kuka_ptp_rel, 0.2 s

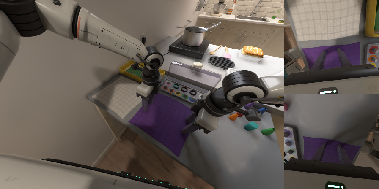R joints 110 49 -114 129 -87 67 11, 357 -150 17, 5 13 -99, -92 40 0, 50. L joints 117 9 -125 95 -62 61 -45, 441 34 16, 0 0 -100, 92 -40 0, 49. Torso joints 337. Base. Head 10 48. Camera 147 14 424, 66 12 -74, 17 -98 0

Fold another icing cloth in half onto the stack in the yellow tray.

R: PTP_REL {A1 -0.55, A2 -0.18, A3 -0.26, A4 -0.18, A5 -0.65, A6 -0.36, A7 0.11}
L: PTP_REL {A1 -0.29, A2 -0.11, A3 -0.12, A4 -0.12, A5 -0.19, A6 -0.19, A7 0.05}
